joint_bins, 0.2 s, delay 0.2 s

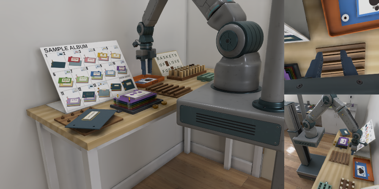R joints 17 40 -2 97 2 44 -14, 572 -166 96, -1 1 -100, -9 -100 -1, 34. Torso joints 510. Base. Camera -169 797 338, 60 -74 -29, -78 -62 -4

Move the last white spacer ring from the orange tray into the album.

130 146 128 102 128 136 127 80 128 128 128 128
